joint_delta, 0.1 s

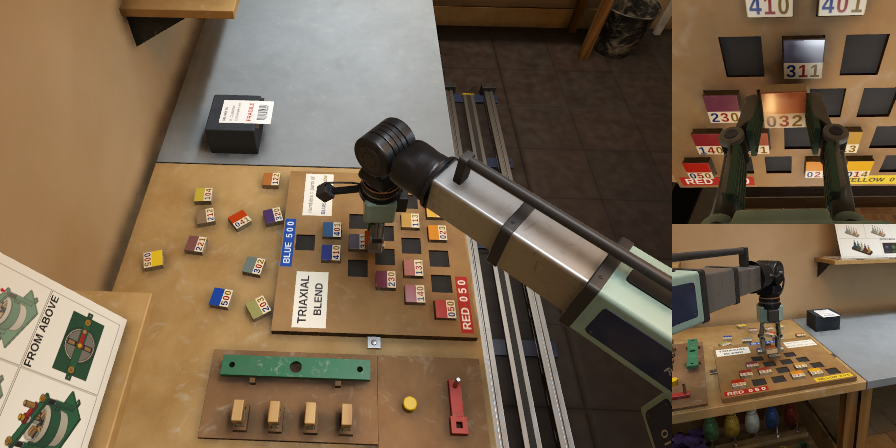R joints 41 91 96 96 0 -90 -43, 540 -431 68, 1 0 -100, 2 -100 0, 35. Torso joints 648. Base. Camera 594 131 842, 2 -60 -80, -100 -3 0

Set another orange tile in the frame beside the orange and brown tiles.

R538495474475496501467491 B500500500
